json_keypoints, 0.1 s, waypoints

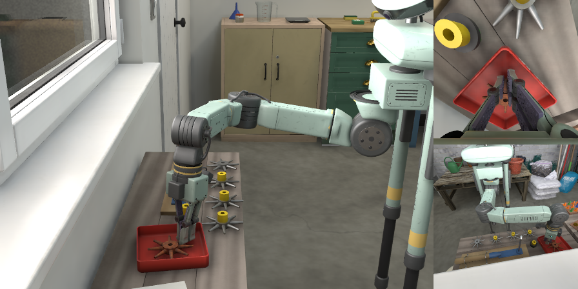R 698 351 25, 6 11 -99, -85 52 1, 6. Base. Camera 521 1411 644, 9 -93 -35, -100 -9 0
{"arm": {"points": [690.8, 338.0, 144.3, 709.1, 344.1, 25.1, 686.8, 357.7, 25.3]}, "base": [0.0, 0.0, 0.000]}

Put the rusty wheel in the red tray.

{"arm": {"points": [690.6, 338.9, 144.9, 713.4, 341.6, 25.7, 682.4, 360.5, 25.7]}, "base": [-0.4, 0.5, 0.000]}
